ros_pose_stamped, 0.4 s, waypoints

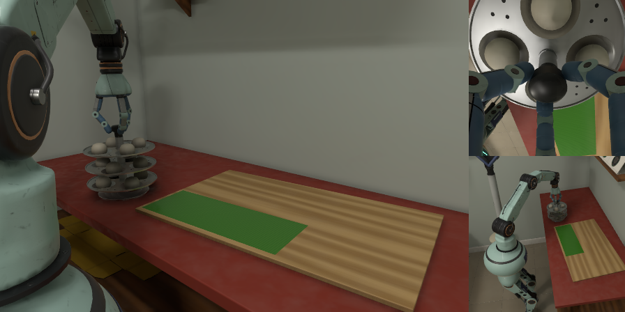R 414 492 191, 0 -1 -100, 79 -61 1, 31, tips 0 -22 146, 20 13 146, -22 10 146. Base. Camera -79 -383 362, 72 64 -26, 66 -75 -1
pose: {position: {x: 0.4137, y: 0.4919, z: 0.1912}, orientation: {x: 0.896, y: 0.443, z: -0.003, w: 0.005}}
gripper: {position: 0.0309}
thumb: {thumb_x: 0.0000, thumb_y: -0.0223, thumb_z: 0.1463}
index: {index_x: 0.0204, index_y: 0.0130, index_z: 0.1459}
middle: {middle_x: -0.0217, middle_y: 0.0100, middle_z: 0.1463}
base: {forward: 0.0000, left: 0.0000, turn_left: 0.000}

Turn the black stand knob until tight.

pose: {position: {x: 0.4160, y: 0.4930, z: 0.1922}, orientation: {x: 1.000, y: 0.020, z: -0.001, w: 0.005}}
gripper: {position: 0.0162}
thumb: {thumb_x: 0.0000, thumb_y: -0.0128, thumb_z: 0.1425}
index: {index_x: 0.0131, index_y: 0.0089, index_z: 0.1429}
middle: {middle_x: -0.0099, middle_y: 0.0049, middle_z: 0.1414}
base: {forward: 0.0000, left: 0.0001, turn_left: 0.000}
